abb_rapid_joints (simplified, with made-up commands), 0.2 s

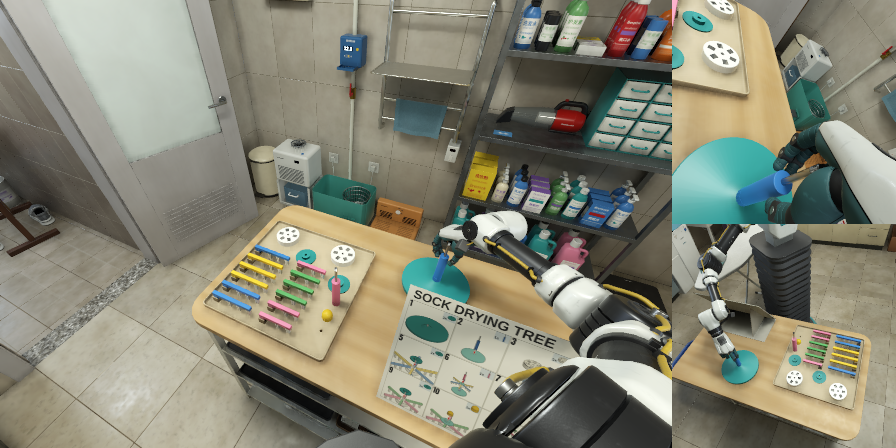R joints -3 61 76 72 -44 -16, 404 -611 137, 0 0 -100, 100 -1 0, 27, tips 15 26 124, 23 68 125, 6 68 125, -10 40 62, -21 39 56. Torso joints 440. Base. Head -30 42. Camera 63 -49 790, 64 -37 -67, -50 -87 0
MoveAbsJ [-3.2,61.1,76.1,72.0,-44.3,-16.4], v10, fine, tool0;
g_MoveTo 26.8;
Set_thumb [14.5,25.8,124.1];
Set_index [23.4,67.6,125.0];
Set_middle [6.4,67.6,124.9];
Set_ring [-9.5,39.9,61.8];
Set_little [-21.2,39.3,56.5];
Set_torso [440.2];
Set_base [0.0,0.0,0.0];
Set_head [-30.0,41.9];

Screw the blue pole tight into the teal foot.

MoveAbsJ [6.5,59.4,65.8,84.3,-55.4,-45.2], v300, fine, tool0;
g_MoveTo 26.9;
Set_thumb [14.6,25.5,124.2];
Set_index [23.4,67.8,125.0];
Set_ring [-9.6,40.3,63.1];
Set_little [-20.6,39.1,58.8];
Set_base [-0.1,0.0,0.0];
